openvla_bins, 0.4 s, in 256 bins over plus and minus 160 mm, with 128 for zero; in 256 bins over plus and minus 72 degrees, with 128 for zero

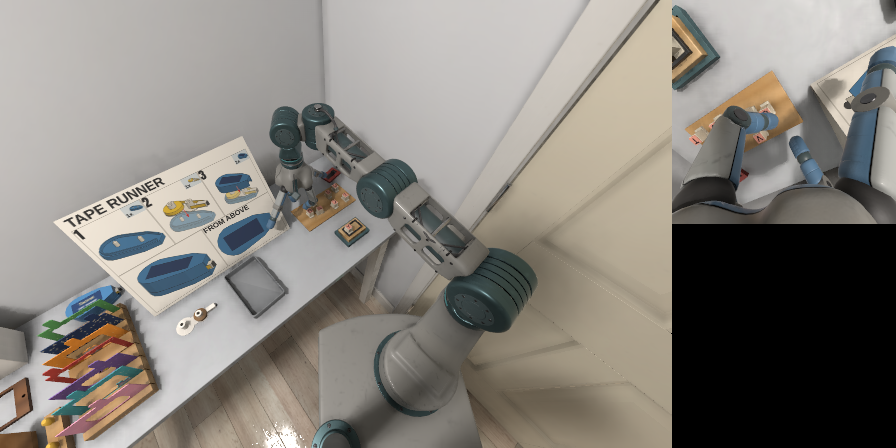R -113 -70 801, 0 57 82, -81 -48 34, 28, tips 0 -24 157, 124 0 138, 0 24 157, -124 0 138. Base. Camera 684, 0 -57 -82

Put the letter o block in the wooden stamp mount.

137 131 126 128 132 133 45 128 128 128 128 128 128 128 128 128 128 128 128 128 128 128
